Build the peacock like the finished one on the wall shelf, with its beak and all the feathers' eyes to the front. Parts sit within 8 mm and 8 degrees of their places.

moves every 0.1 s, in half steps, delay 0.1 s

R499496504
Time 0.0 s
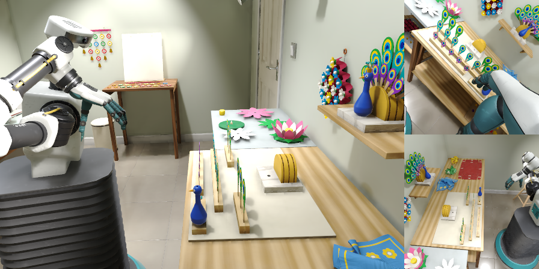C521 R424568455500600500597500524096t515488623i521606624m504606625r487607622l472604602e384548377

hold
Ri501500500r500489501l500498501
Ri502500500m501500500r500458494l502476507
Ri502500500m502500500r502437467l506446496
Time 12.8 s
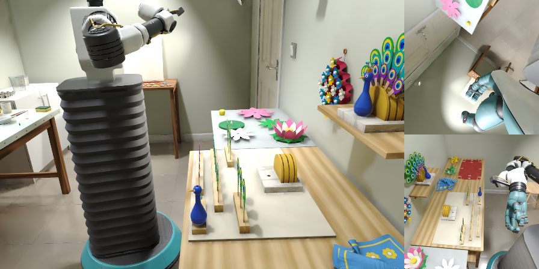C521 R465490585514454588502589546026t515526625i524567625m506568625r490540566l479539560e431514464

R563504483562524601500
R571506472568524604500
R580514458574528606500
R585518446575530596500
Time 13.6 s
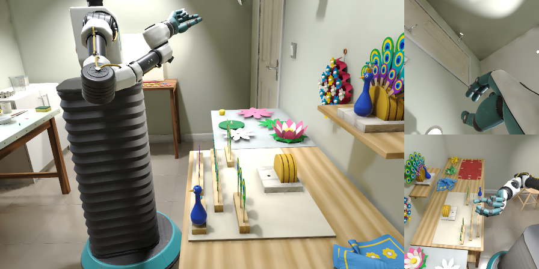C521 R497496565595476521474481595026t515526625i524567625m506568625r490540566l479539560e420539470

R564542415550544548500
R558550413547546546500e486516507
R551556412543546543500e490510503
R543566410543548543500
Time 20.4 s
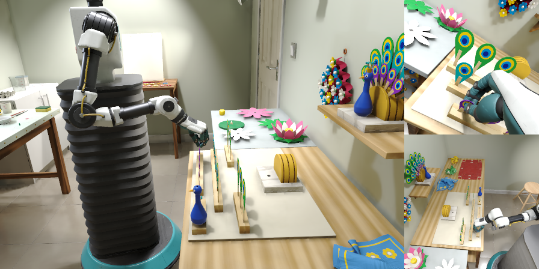C521 R492616534507598517600493499000t515542624i523554625m507553626r490540564l479539557e386574511

R514410506494500501500l500500498
R531398511488500499500r500500497l500500498
R549396515481500499500
R567404517475500500500m500491495r500501497l500501498
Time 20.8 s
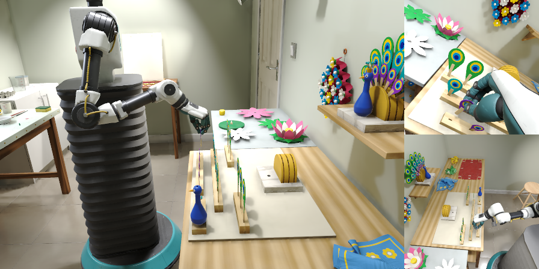C521 R495600535507599513600493499000t515542624i524554625m506553626r490540560l479540555e393575509

R581416516473500501500
R593432510471500501500
R603450502470500500500t501517493r500501498l500501498
R610472490470500500500
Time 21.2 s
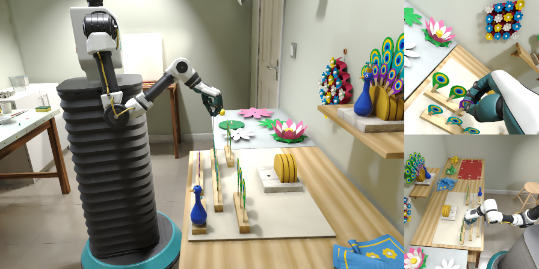C521 R510583536507600496600493501000t516542624i524554625m507552626r490541558l478541553e417580528

R612490482471500497500
R610508474471500497500r499502499
R608520468470500498500
R604528466467500497500
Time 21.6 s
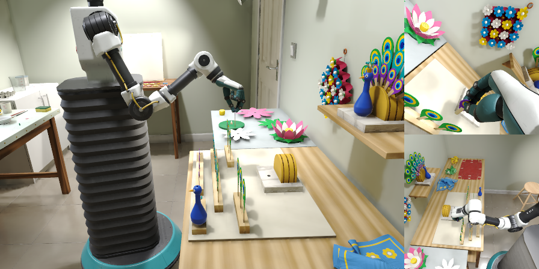C521 R532580532507597477600493502000t516542624i524554625m507552625r490542556l478542551e437575538

R601534460464500496500
R595542457464500496500
R587548450467500497500
R570554448471498497500
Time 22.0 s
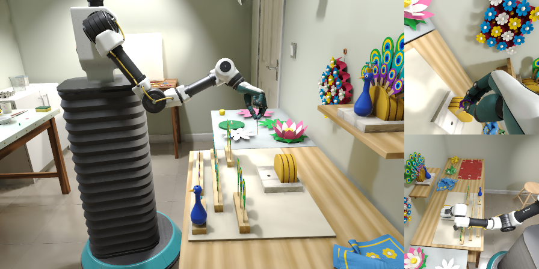C521 R552587523507589456600493503000t516542624i524554625m507552625r490543556l478542551e449568541

R551554446478498496500
R526546455487500496500
R510530468494500497500
R499516485
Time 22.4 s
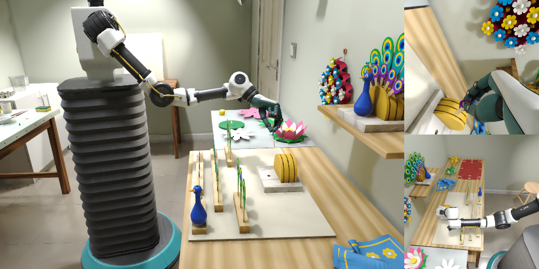C521 R564596513508581442600494505000t516542624i524554625m507552625r490543556l478542551e457563539

R497504495
hold
hold
hold
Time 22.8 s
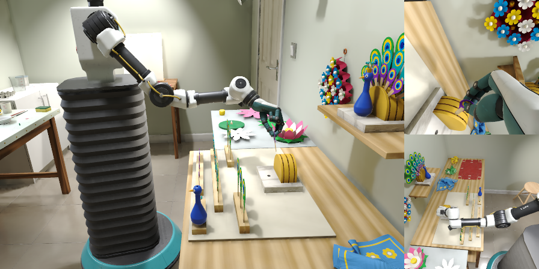C521 R564599511509581442600493505000t516542624i524554625m507552625r490543556l478542551e456563538

hold
R496496500
hold
R496496500
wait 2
R499496498498496501500
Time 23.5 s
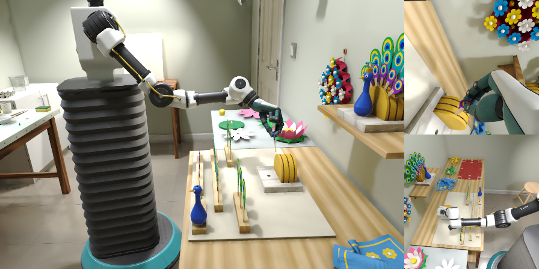C521 R564599510509581442600493505000t516542624i524554625m507552625r490543556l478542551e456563538

R500498496496492502500
R500498496496490502500
R499498498499492503500
R498502496
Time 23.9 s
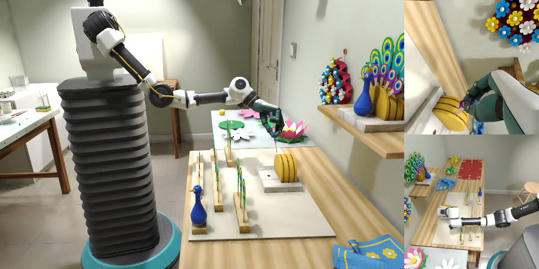C521 R564599510510580441599494509000t516542624i524554625m507552625r490543556l478542551e456564537

R498506492
R496510488
R498508488
R498504492
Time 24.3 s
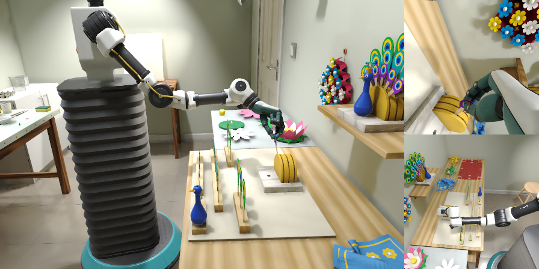C521 R564601508511580441599495511000t516542624i524554625m507552625r490543556l478542551e456563535

hold
hold
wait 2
R497508490
R497516481
